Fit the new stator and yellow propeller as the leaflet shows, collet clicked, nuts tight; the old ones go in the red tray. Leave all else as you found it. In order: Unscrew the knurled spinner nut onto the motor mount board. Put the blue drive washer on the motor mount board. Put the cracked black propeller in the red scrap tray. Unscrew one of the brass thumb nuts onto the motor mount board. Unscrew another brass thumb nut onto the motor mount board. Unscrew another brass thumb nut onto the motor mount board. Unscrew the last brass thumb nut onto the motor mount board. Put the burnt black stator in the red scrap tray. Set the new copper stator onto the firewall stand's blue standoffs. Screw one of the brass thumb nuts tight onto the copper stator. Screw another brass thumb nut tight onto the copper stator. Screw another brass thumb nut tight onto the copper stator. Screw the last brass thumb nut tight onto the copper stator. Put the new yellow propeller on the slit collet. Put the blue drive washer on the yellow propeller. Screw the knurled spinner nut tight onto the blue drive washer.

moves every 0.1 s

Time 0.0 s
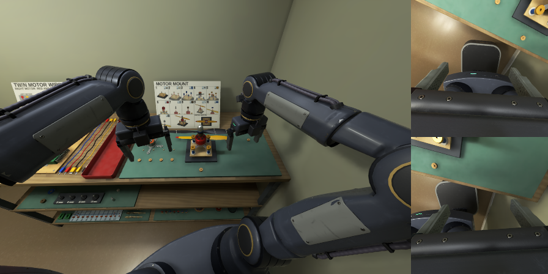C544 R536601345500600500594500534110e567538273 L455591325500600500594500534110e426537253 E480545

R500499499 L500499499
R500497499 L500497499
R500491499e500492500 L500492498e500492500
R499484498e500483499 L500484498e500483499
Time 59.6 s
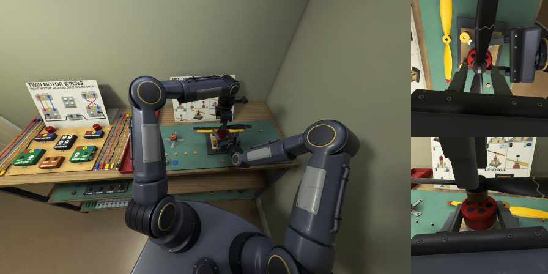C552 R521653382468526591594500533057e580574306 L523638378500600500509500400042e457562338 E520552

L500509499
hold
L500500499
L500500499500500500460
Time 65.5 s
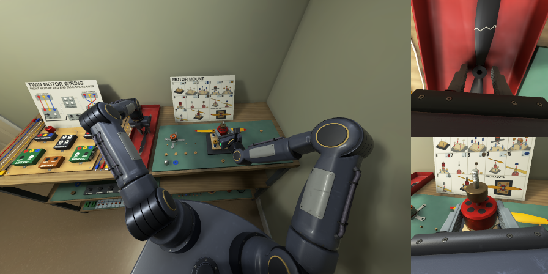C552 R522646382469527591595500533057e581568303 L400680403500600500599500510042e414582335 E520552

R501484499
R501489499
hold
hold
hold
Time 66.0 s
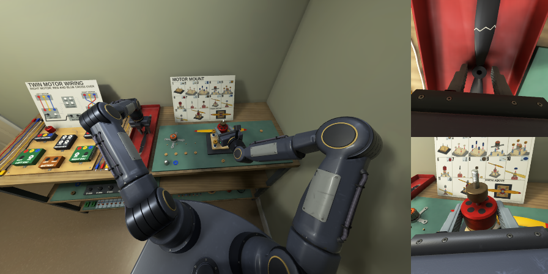C552 R522642382468527591594500533057e580565300 L400680403500600500599500510042e414582335 E520552

hold
hold
R502499498
hold
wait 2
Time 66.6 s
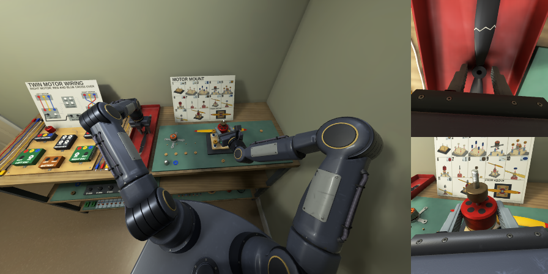C552 R522642382468526591594500533057e581565300 L400680403500600500599500510042e414582335 E520552

R510499492501501500500 L500485499500502500492
R521501486 L501470498500506500500
R530503481 L507457497500521500500
R533503480500501501500 L514452495500537500500e500478485
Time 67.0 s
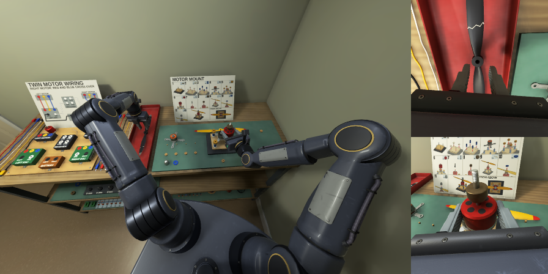C552 R532643376469526592595500532057e586565297 L401666402500600500599500487034e415576332 E520552

R534504479500502501500 L524454491500543500500e502475483
R534504479 L534461488500544500500e506475483
R534504479501501500500 L544471486500545500500e508477485
R534504479 L552478484500549500500e508479486
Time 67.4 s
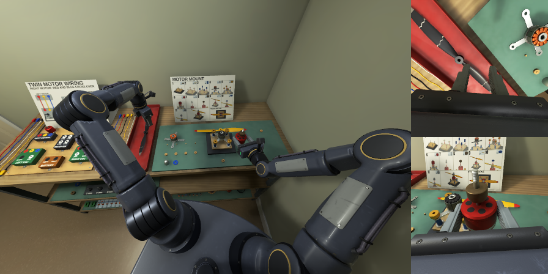C551 R546645367471526592595500530057e596564290 L417650398500600500568500427034e416565324 E520552

R534503479500501500500 L555487482500549500500e507484490
R535504478500502500500 L558493481500550500500e507489493
R533504479 L557497481500548500500
R533504480500501500500 L560499481500550500500
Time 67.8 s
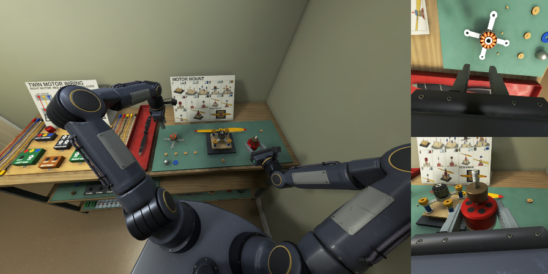C551 R559647359473526593596500528057e605564281 L440648391500600500508500400034e420559321 E520552

R527503483500501500500 L558499482500549500500
R520502487500501500500 L558499482500549500500
R510500493 L556500482500548500500
L557500482499548500500e509508516
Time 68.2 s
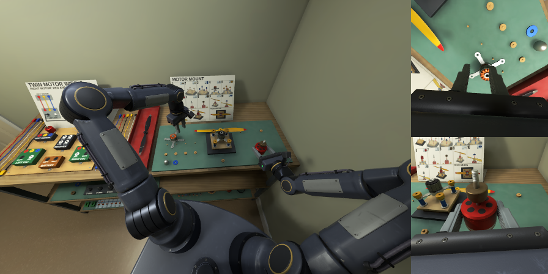C551 R568648354474526593596500527057e609563275 L465648383500600501437500423034e424558323 E520552

R500499499 L557499482499548500500e511511519
L556499482500548499500e515511520
L557499481500549499500e518513522
L556499482500548500500
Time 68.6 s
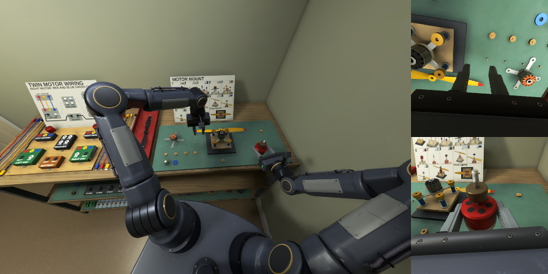C551 R568649354474526593596500527057e609564274 L491648375500600500401500487034e430563332 E520552

L554500483500546500500
L549500484500542500500
L536501488500531499500
L520502493500518499500
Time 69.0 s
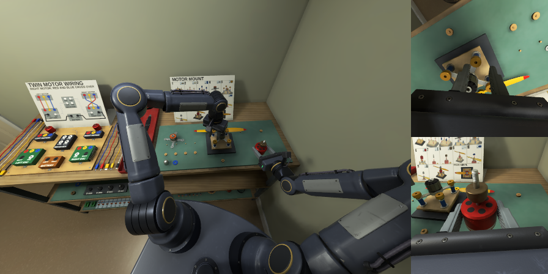C551 R568649354474526593596500527057e609563274 L512648368500600500413500549034e441568341 E520552

L508501496500509499500
L502499498
hold
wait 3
R499499499 L499500499
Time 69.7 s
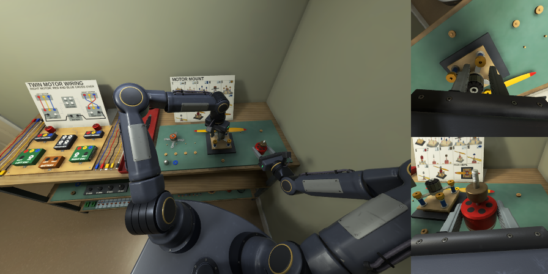C551 R568649354474526593596500527057e609563274 L514649368500600500415500553034e442569342 E520552

R498498500 L498500499
hold
hold
hold
L499510499
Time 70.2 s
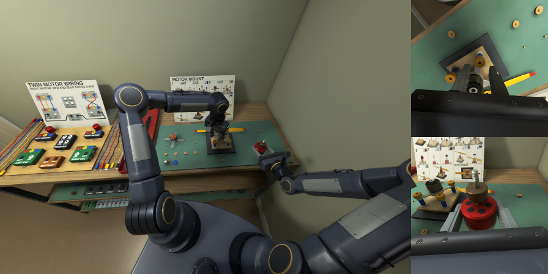C551 R568648354474526593596500527057e609563275 L513649368500600500415500553034e442569341 E520552

L499521499
L499524499
R500499499 L499520499e501512508
L499511499
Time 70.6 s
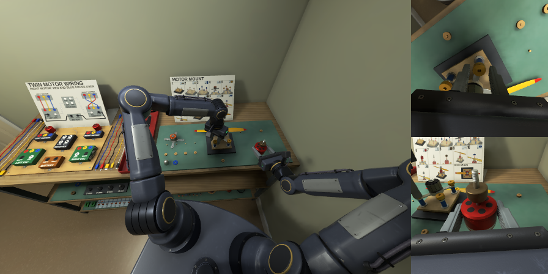C551 R568648354474526593596500527057e609563275 L513658368500600500415500553034e442574344 E520552

hold
hold
L500499498500500500466
hold
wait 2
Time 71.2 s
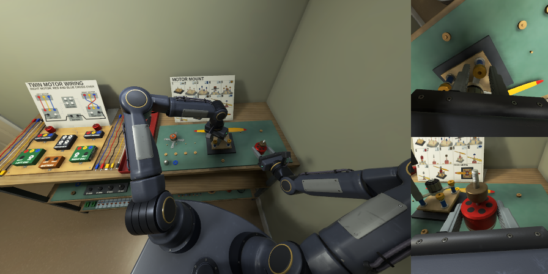C551 R568649354474526593596500527057e609564275 L513659368500600500415500553034e442574345 E520552

hold
hold
hold
hold
L500499499500475500500
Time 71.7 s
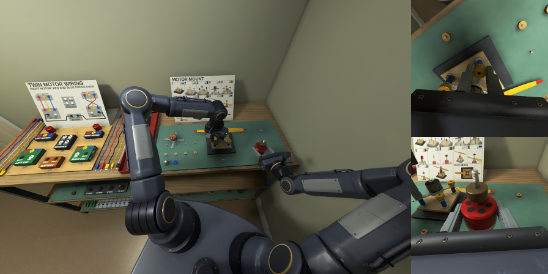C551 R568649354474526593596500527057e609564275 L513659368500600500415500553023e443574345 E520552

L500499499500450500500
L499499500500441500500e508489495
L499499500500442500500
L499499500500442500500
